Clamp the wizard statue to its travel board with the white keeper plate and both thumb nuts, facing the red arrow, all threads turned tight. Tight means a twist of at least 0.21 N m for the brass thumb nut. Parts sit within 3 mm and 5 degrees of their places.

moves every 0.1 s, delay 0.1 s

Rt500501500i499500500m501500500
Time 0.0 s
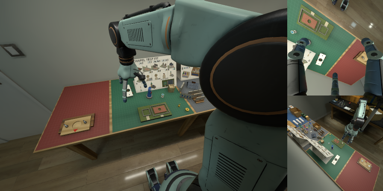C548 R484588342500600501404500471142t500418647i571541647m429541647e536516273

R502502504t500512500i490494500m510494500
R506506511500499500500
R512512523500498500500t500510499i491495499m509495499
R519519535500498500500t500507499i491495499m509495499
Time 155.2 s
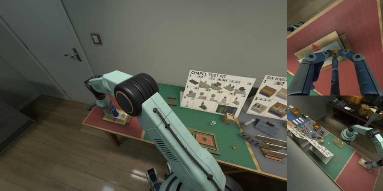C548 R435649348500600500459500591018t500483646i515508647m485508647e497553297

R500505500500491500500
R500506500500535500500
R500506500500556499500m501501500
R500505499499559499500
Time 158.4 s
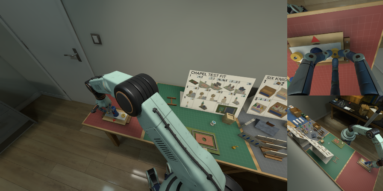C548 R434650349500600500445500583017t500483646i514508647m487508645e496554298

R500504499500560499500m498501503
R500502499499552499500m497501503
R500500499499510500500
R500498499500467501500
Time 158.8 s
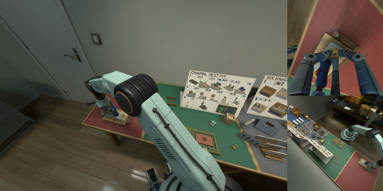C548 R435650348500600500525500597017t500483646i514509647m488510646e496554298

R500498499500446501500m496499502
R500499500499442500500
R500501501499441500500m500500499
R500504500500450500500m502500499
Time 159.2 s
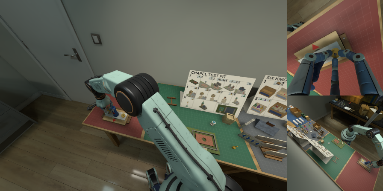C548 R435649348500600500459500591019t500483646i514509647m484508648e497553297

R500506500500492500500
R500506500500536500500
R500506499500555500500
R500505499500560499500
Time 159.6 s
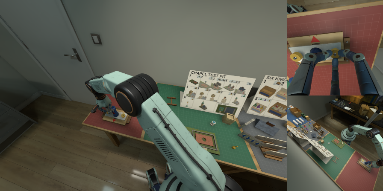C548 R435650349500600500445500583018t500483646i515508647m486509646e496554298

R500504499500560499500
R500501499500552500500i499500500
R500499499499511500500
R500497500499466500500m499498500
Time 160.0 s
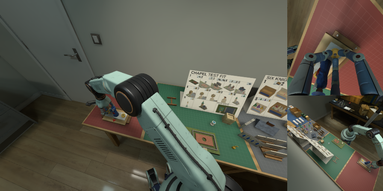C548 R435650348500600500525500597018t500483646i515508647m486510647e497553297

R500497500500446501500
R500498500500442501500
R500501500500442500500
R499504500500450500500m500501500
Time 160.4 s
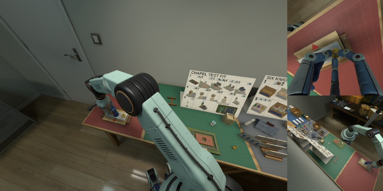C548 R435649348500600500458500591017t500483646i514508647m485508647e497553297

R499506500500490500500
R500506500500536500500m501501500
R500506500500555499500
R500505499499559499500
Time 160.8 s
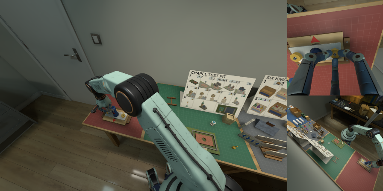C548 R435650348500600501445499583017t500483646i515508647m486509646e496553298

R500504499500560500500i500501500
R500502499500553500500
R500499499499511500500m498498501
R500497500499466500500i499502500m498497501
